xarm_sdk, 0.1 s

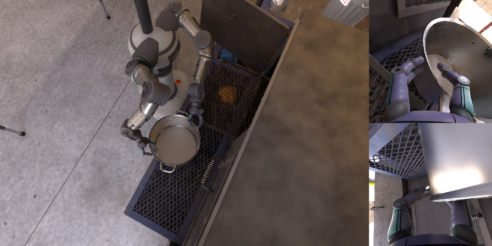R 239 -469 176, 71 -22 -67, 39 91 11, 13, tips 0 -13 96, 8 11 97, -8 11 97. L 360 -265 186, 36 -79 -49, -79 -54 28, 20, tips 0 16 96, 8 -15 97, -8 -15 97. Camera 439 -521 1158, -13 24 -96, 89 45 -1
right.set_servo_cartesian([239.1, -469.0, 176.1, 170.3, 46.9, 149.7])
right.set_gripper_position(130)
right.move_thumb(0.0, -12.7, 95.7)
right.move_index(7.6, 11.3, 96.8)
right.move_middle(-7.6, 11.3, 96.7)
left.set_servo_cartesian([359.7, -265.2, 186.2, 150.2, -55.4, -30.6])
left.set_gripper_position(200)
left.move_thumb(0.0, 15.5, 95.8)
left.move_index(7.6, -15.3, 96.8)
left.move_middle(-7.6, -15.3, 96.8)

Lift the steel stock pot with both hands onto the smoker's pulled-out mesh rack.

right.set_servo_cartesian([238.9, -468.7, 174.9, 170.4, 46.9, 149.5])
right.set_gripper_position(48)
right.move_thumb(0.0, -8.7, 95.7)
right.move_index(7.6, 6.3, 96.8)
right.move_middle(-7.6, 6.3, 96.7)
left.set_servo_cartesian([359.9, -265.4, 178.8, 150.2, -55.4, -30.6])
left.set_gripper_position(108)
left.move_thumb(0.0, 10.5, 95.8)
left.move_index(7.6, -10.3, 96.8)
left.move_middle(-7.6, -10.3, 96.8)
